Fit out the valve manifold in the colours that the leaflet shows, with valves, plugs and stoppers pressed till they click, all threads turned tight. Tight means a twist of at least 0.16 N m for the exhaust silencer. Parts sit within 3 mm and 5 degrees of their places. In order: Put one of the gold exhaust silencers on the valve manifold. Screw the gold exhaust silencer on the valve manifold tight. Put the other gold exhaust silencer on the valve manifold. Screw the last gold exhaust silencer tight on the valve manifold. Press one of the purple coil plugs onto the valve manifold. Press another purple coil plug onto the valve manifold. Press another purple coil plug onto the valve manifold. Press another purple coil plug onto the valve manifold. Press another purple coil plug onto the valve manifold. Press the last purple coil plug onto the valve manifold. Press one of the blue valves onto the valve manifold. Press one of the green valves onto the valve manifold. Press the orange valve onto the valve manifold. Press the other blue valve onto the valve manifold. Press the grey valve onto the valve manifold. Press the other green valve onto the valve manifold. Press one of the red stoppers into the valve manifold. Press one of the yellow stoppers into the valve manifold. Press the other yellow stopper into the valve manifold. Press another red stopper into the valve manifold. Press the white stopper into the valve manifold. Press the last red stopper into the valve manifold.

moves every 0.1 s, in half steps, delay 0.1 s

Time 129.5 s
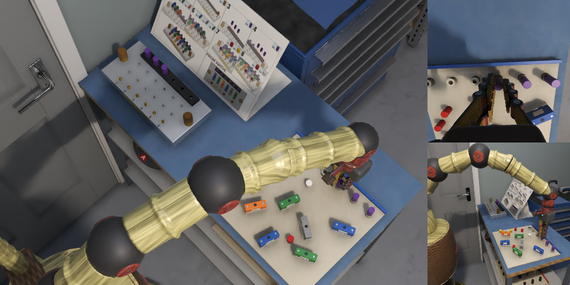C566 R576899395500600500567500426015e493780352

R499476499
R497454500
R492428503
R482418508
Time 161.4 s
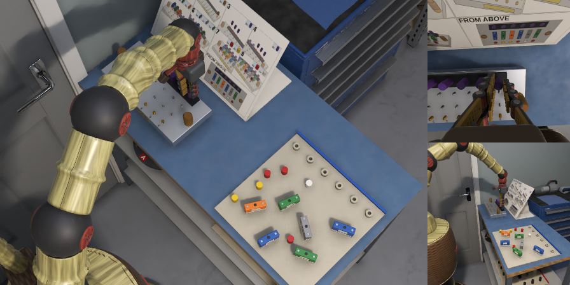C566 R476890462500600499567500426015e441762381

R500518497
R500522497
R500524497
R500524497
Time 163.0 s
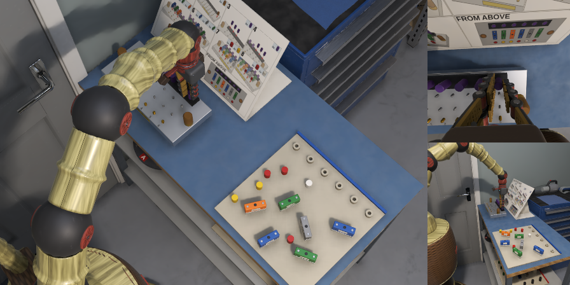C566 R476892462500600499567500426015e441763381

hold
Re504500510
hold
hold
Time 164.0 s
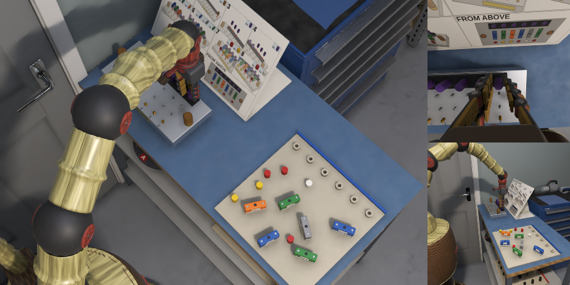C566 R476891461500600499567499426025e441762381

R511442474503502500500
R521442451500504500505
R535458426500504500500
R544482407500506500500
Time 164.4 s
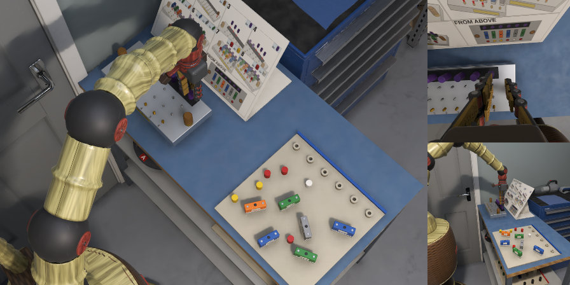C566 R479881455500600500566500425025e440756375

R547500398499508501500
R548504400500508500500
R548506400499506499500
R547506398499506499500
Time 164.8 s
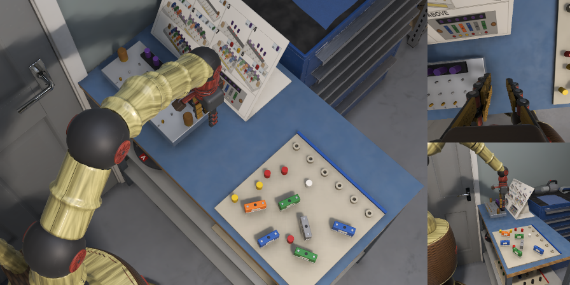C566 R489881434500600501562501421030e443750363

R546506400499506499500
R547508398497508500500
R548508400497508500500
R548510400499506499500
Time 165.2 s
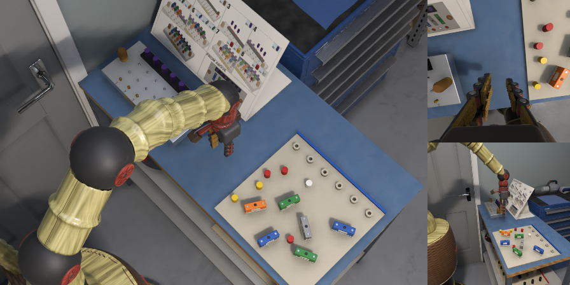C566 R500884411500600500557501418030e447746350

R547510398499506499500
R547508398499508499500
R548510400499508499500
R547512398499506499500
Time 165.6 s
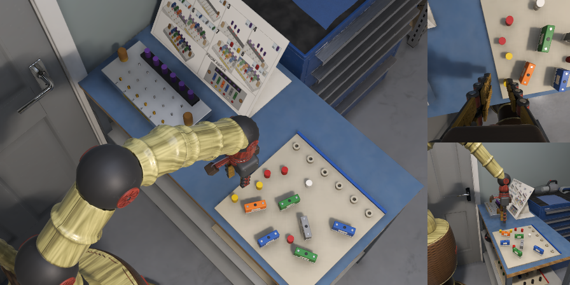C566 R510886390500600501553501415030e451744341

R548512400499506499500
R547512401499506499500
R543512408499506499500
R539512418499506499500
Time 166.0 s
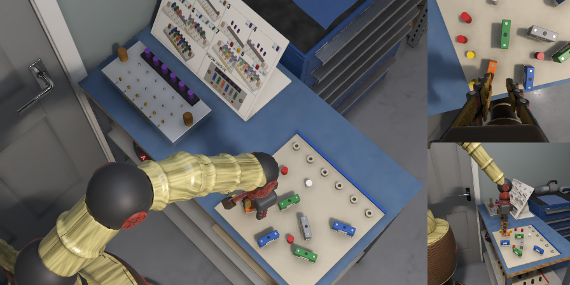C566 R519889372500600501549501413030e454744335

R531510433
R523508450497504500500
R515504467
R508502483
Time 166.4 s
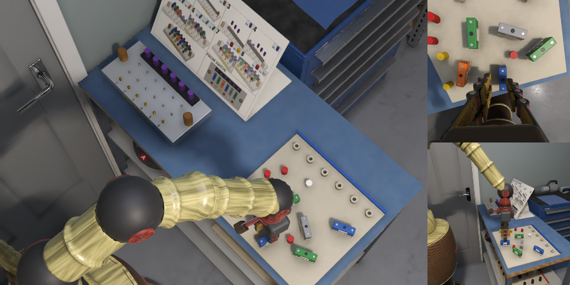C566 R525892359499600501546501411030e459745330

R504498493
hold
R499496499
hold
hold
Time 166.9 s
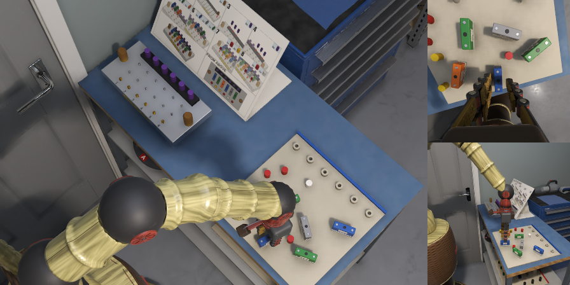C566 R526892358500600500546500411030e460746329

hold
hold
R497498500
hold
R497496500
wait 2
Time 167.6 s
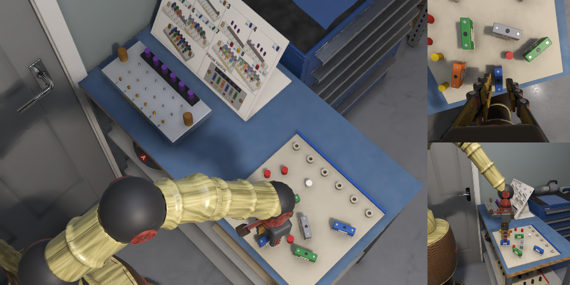C566 R526892358500600500546500411030e460746330

R499516499
R500530500
R499530499
R500516500
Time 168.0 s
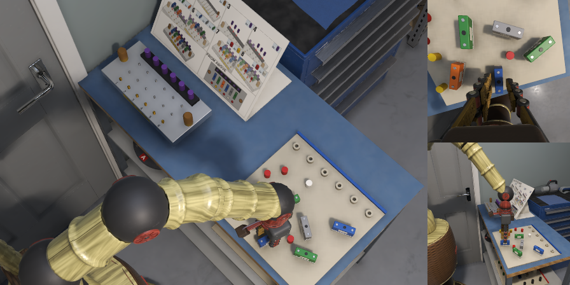C566 R526896358499600500546500411030e462748331

R497510497
R497506497
R497504497
hold
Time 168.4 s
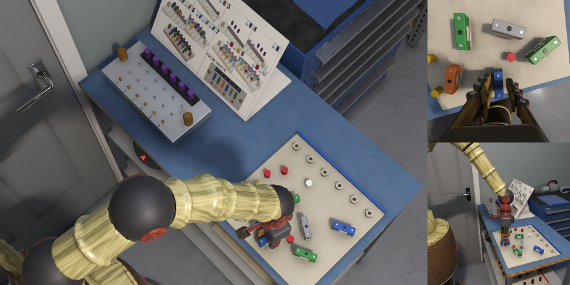C566 R526899358500600500546500411030e464749331

hold
R500496500500498500470
hold
Re509496505
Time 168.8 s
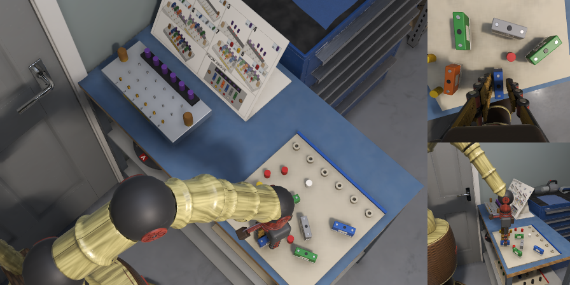C566 R526899358500600500547500412030e464749331

hold
hold
R499498499
hold
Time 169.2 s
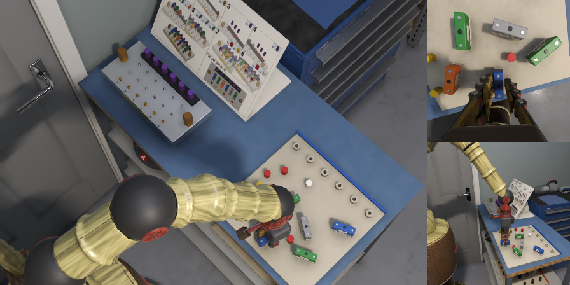C566 R526899358500600500547500412020e464749332

hold
hold
hold
hold
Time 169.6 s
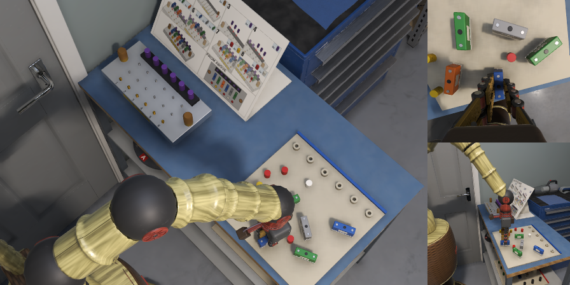C566 R526899358500600500547500412017e464749332

hold
R499478499
R496458502
R489436512
R475428526
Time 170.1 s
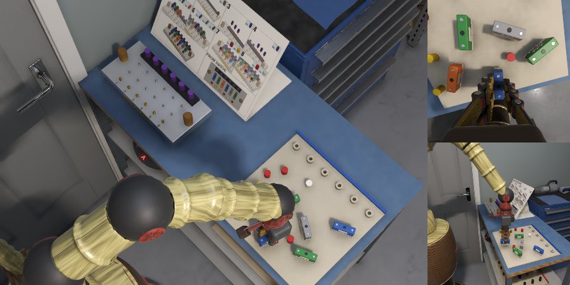C566 R526895358500600500547500412017e462747331

R459438552500498500500
R445458575500496500500
R437476586500494500500
R437482589
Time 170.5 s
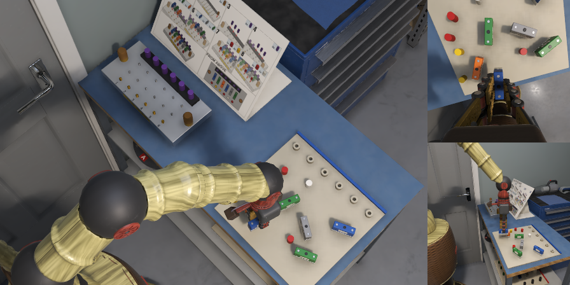C566 R517883370501600499549499413017e450741333

R436486588501496501500
R434486587501494501500
R434486587503494503500
R436486588503494503500
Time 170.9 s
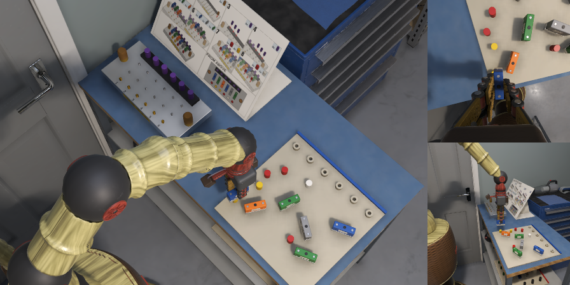C566 R505881387501600499551498414017e445740338

R436488588
R436488588503496500500
R437488586503494500500
R436488585501494501500
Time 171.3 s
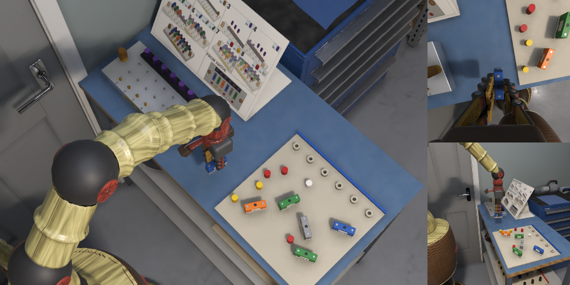C566 R490879408501600499555499416017e439741347

R436490588501494501500
R436490588
R436490588503496503500
R437488586503494503500
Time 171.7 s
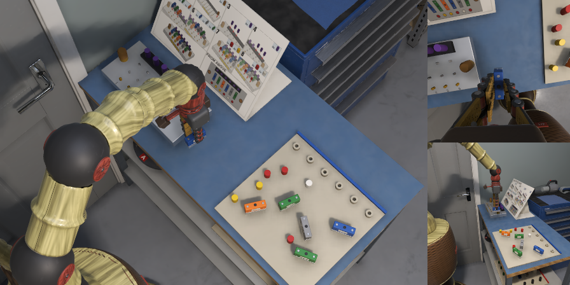C566 R476877427501600499558499418017e435743356

R436490585501494501500
R436490588501494501500
R436490588
R437490586503496500500
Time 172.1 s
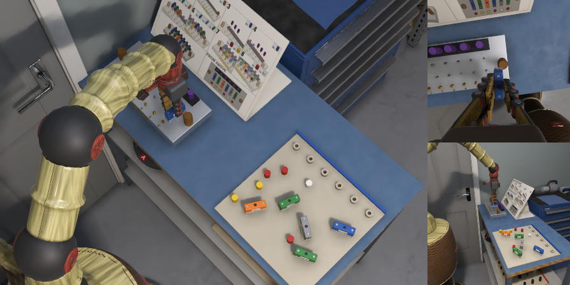C566 R464876444500600499561499420017e432746363

R437490586503494500500
R436490585
R436492585501496501500
R437492586501494501500
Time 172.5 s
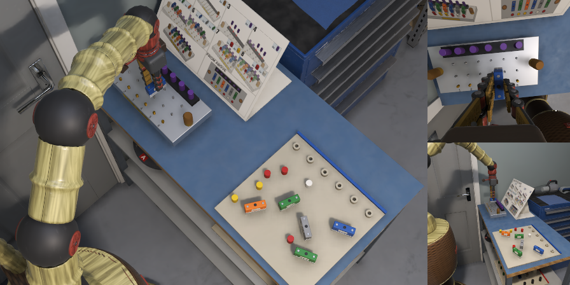C566 R449874465501600499563499423017e426753377

R436498585501494501500
R438506582503496500500
R451530563503496500500
R467548543
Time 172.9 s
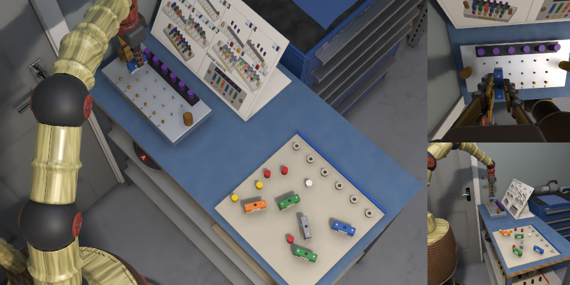C566 R436876483501600499566499425017e421763390

R485556519
R496546504
R501530496
R501516496
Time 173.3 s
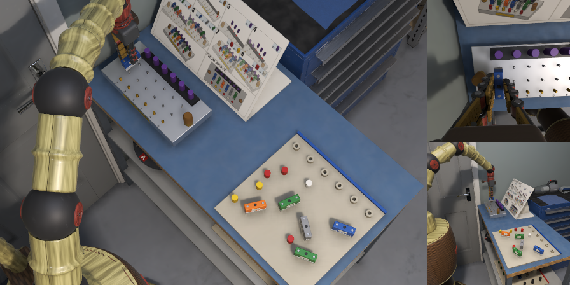C566 R433887488500600499567499426017e421769394

hold
hold
hold
hold
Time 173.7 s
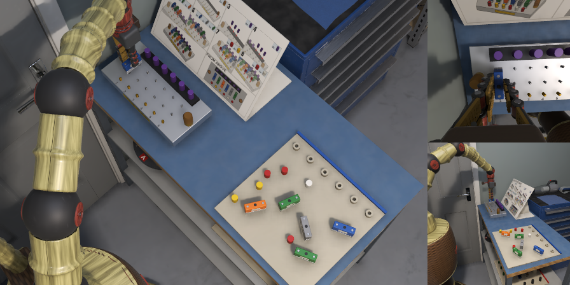C566 R433889488500600500567499426017e421769394

hold
R498496496
R498496493
hold
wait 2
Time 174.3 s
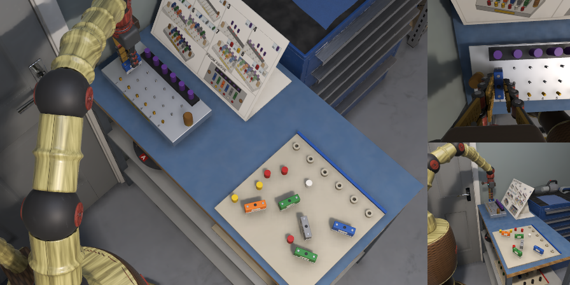C566 R433889487500600500567500426017e421769394

R501500499
R501504499
R504506498
R503506500
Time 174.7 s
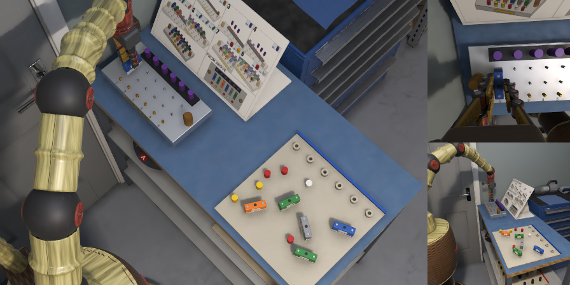C566 R433890488500600500567499426017e421770395

R501508499
R498510496
R498514496
R498518496
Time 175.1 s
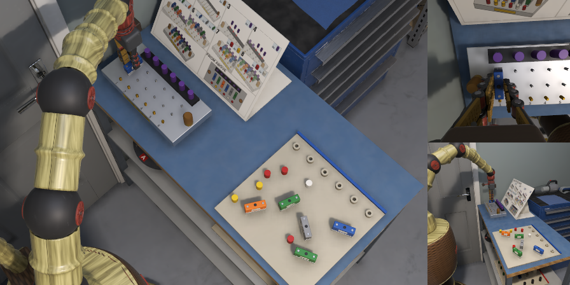C566 R434893488501600500567500426017e421771396

R498522496
R498528496
hold
hold
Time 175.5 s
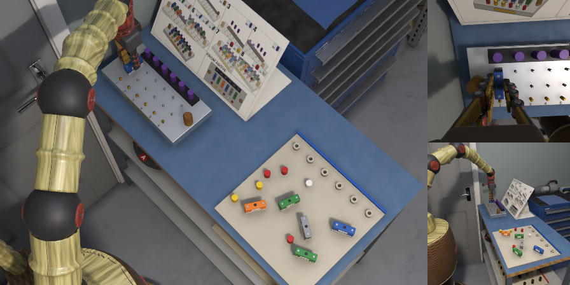C566 R434893488500600500567500426017e421772397

R498516496
R498506496
R498498496
R498492496
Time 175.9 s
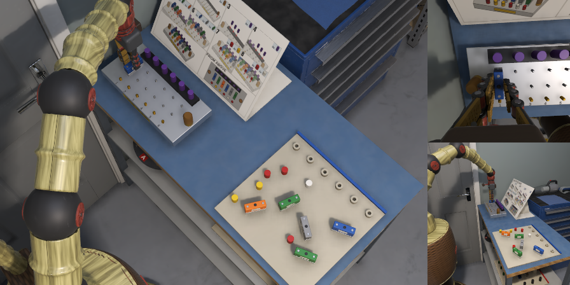C566 R434893488500600500567500426017e421772396

R498490496
hold
hold
R498490496500500500510
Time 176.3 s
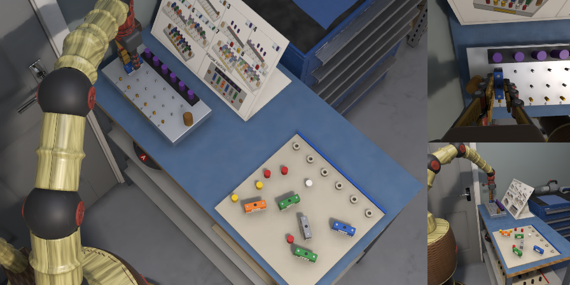C566 R434893488500600500567500426017e421771396

R498490496500500500508
hold
hold
hold
R498496496
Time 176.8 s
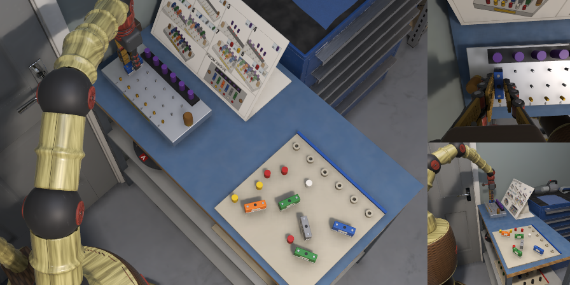C566 R434892488500600500567500426023e421770395

hold
hold
hold
hold
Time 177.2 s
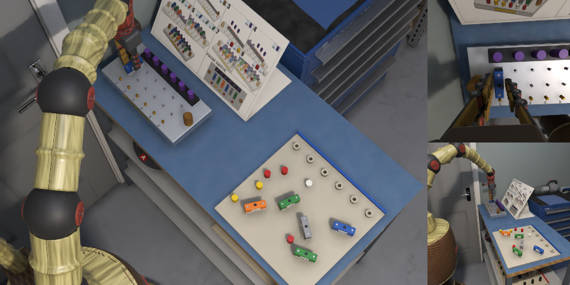C566 R434892488500600500567500426025e421771395

R498476496
R501456493
R514438483
R530436465500502500505
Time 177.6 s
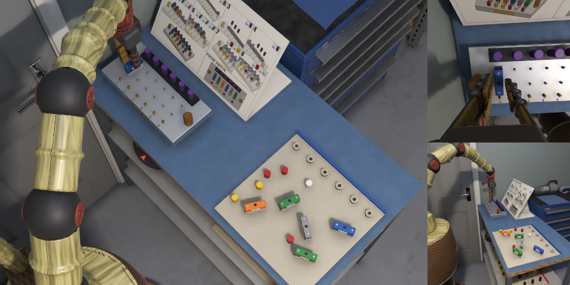C566 R434887487500600500567500426025e421767392

R554452443500504500500
R570476429500506500500
R579494420499508501500
R577500422500508500500
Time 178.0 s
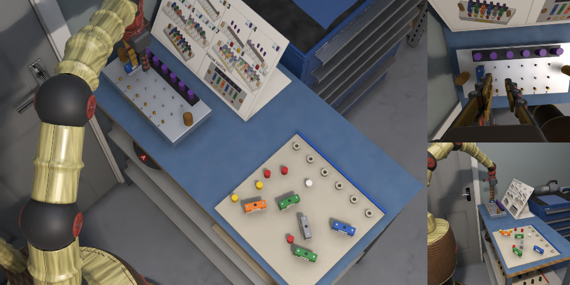C566 R446879475500600501564500423026e427758382

R577504422499506499500
R576504420499506499500
R579502420499508499500
R579504417499508499500
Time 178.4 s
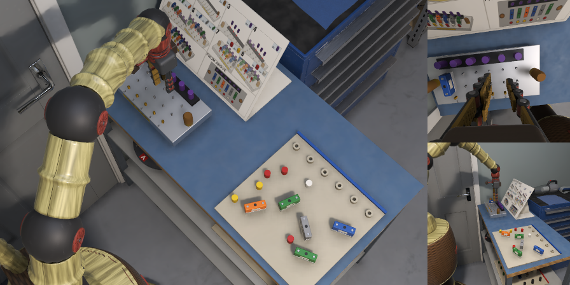C566 R461880461500600501561501421030e432754375

R579504420499506499500
R577506422499506499500
R577506422500506500500
R577506419500508500500
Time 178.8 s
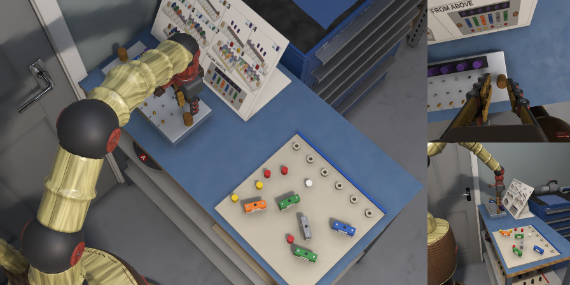C566 R478882445500600500557500418030e439751367

R579506420499508499500
R577506419499506499500
R577508419499506499500
R579508420499508499500
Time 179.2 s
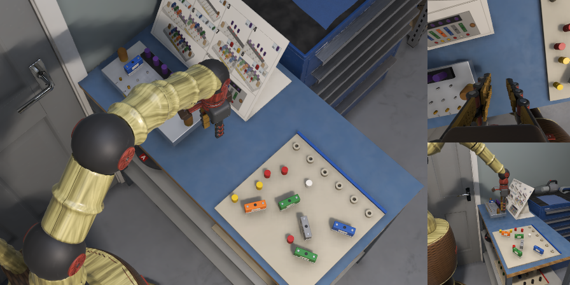C566 R496884426499600501552501414030e448749358

R579508423499508499500
R577508422499506499500
R577508419499506499500
R577508419500506497500
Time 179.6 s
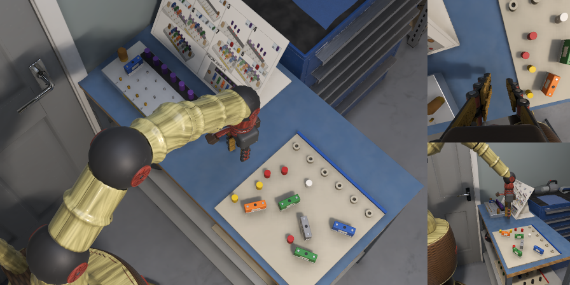C566 R513887410499600500547501412030e456750352

R579508420500508497500
R577510422499508499500
R572510427499506499500
R562512435499504499500
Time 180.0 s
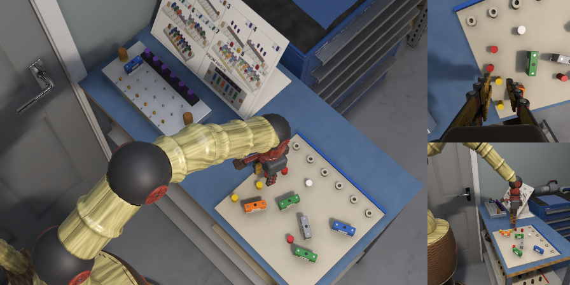C566 R530889393499600501542501409030e465752346

R550508448499504499500
R537506461499504499500
R523502475
R514498486
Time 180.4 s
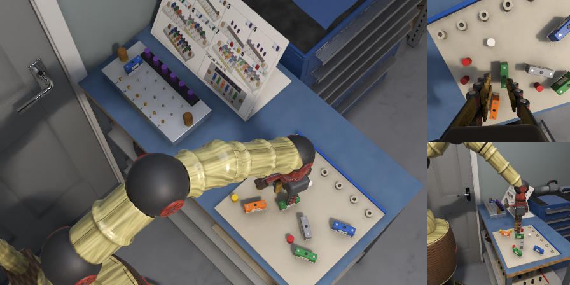C566 R540892383499600500540501408030e470755343

R504498493
R500498497
hold
hold
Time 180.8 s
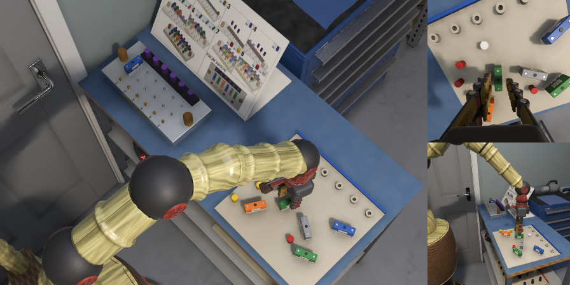C566 R541892382500600500540500408030e470755342

hold
hold
R499496501
hold
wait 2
